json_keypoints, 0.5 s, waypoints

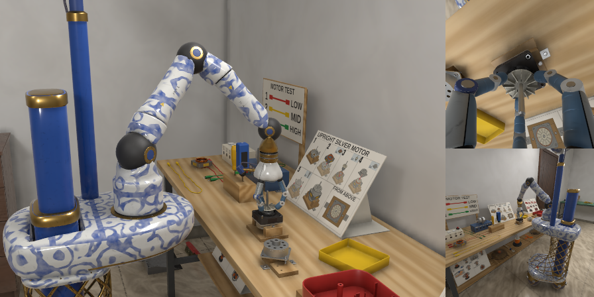R 483 19 101, -1 0 -100, 87 48 -1, 50, tips 0 -31 146, 30 17 146, -30 17 146. Base. Camera -176 -1250 656, 36 90 -25, 93 -37 0
{"arm": {"points": [484.2, 19.1, 221.2, 452.1, 2.2, 101.5, 513.7, 36.4, 100.9], "thumb": [0.0, -30.9, 145.9], "index": [29.7, 17.1, 146.3], "middle": [-29.9, 17.1, 146.3]}, "base": [0.0, 0.0, 0.000]}

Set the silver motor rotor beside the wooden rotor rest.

{"arm": {"points": [478.8, 4.9, 283.3, 452.5, -6.3, 163.5, 502.4, 18.5, 163.1], "thumb": [0.0, -9.1, 136.5], "index": [0.1, 0.9, 131.6], "middle": [0.5, 0.0, 130.7]}}
